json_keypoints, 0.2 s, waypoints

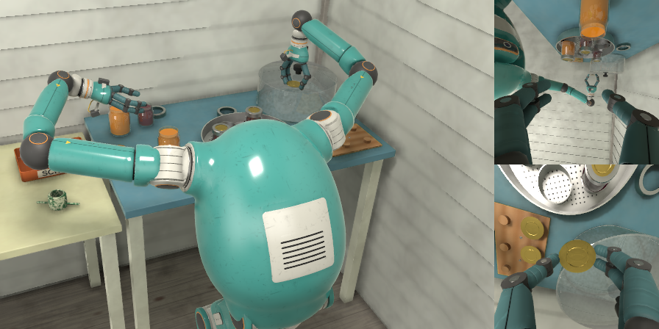R 543 -397 177, 1 1 -100, 95 32 1, 50, tips 0 -34 145, 12 34 147, -12 33 147. L 462 212 249, -10 -93 -35, 99 -10 0, 77, tips 0 47 146, 12 -46 146, -12 -47 146. Base. Camera -1077 604 1058, 74 -38 -55, -42 -90 5
{"right": {"points": [542.6, -398.2, 297.4, 509.9, -408.5, 177.1, 576.6, -386.3, 177.7], "thumb": [0.0, -34.0, 145.3], "index": [11.5, 33.7, 146.9], "middle": [-11.5, 33.2, 146.6]}, "left": {"points": [473.6, 323.8, 290.8, 510.0, 206.9, 248.8, 413.8, 216.9, 249.2], "thumb": [0.0, 47.4, 145.6], "index": [11.5, -46.3, 146.3], "middle": [-11.5, -46.6, 146.2]}, "base": [0.0, 0.0, 0.000]}

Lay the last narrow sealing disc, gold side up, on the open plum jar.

{"right": {"points": [543.0, -398.5, 297.0, 511.6, -408.3, 176.8, 575.6, -387.0, 177.3], "thumb": [0.0, -32.7, 145.8], "index": [11.5, 32.3, 146.8], "middle": [-11.5, 31.8, 146.5]}, "left": {"points": [474.2, 323.7, 290.5, 510.5, 206.9, 248.5, 414.3, 216.8, 248.9], "thumb": [0.0, 47.6, 145.6], "index": [11.5, -46.5, 146.2], "middle": [-11.5, -47.5, 146.2]}, "base": [2.8, -7.8, 0.059]}
